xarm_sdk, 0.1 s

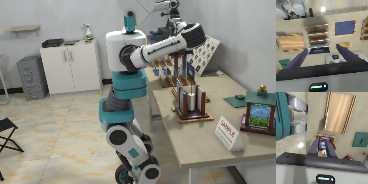R 325 -99 194, 0 -1 -100, 100 -4 0, 30. L 420 360 292, 0 0 -100, 0 100 0, 128. Base. Camera -44 -1366 634, 9 92 -37, 99 -13 -7
right.set_servo_cartesian([324.5, -98.9, 193.7, -180.0, 0.6, 87.8])
right.set_gripper_position(198)
left.set_servo_cartesian([420.5, 359.7, 291.8, 179.9, 0.0, -180.0])
left.set_gripper_position(850)
base.move(0.0, 0.0, 0.0)

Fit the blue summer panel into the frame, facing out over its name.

right.set_servo_cartesian([335.4, -44.7, 171.8, -180.2, 0.1, 87.8])
left.set_servo_cartesian([420.2, 359.8, 291.9, 180.0, 0.0, -180.0])
base.move(-0.1, 0.0, 0.0)
